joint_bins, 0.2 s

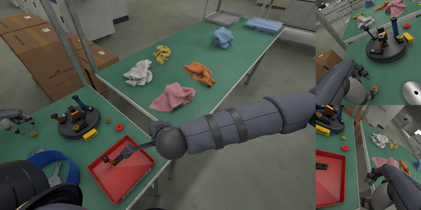R joints 93 2 -109 119 43 -74 95, 364 117 949, 3 -2 -100, 82 57 1, 36, tips 15 21 124, 24 72 125, 6 72 125, -10 40 66, -21 40 59. L joints 126 110 -136 54 129 -72 -70, 259 698 888, -4 -25 -97, -98 19 -1, 14, tips 14 -27 124, 16 -68 125, 7 -45 63, -10 -43 56, -22 -42 51. Torso joints 730. Base. Head 20 48. Camera 125 24 1440, 63 23 -74, 34 -94 0

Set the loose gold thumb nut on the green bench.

128 128 128 128 128 128 128 95 128 128 128 128 128 128 128 128 128 128 128 128 128 128 128 128 127 128 128 128 128 129 62 129 132 128 128 126 128 128 129 132 128 130 131 128 129 131 128 128 128 128 128 128
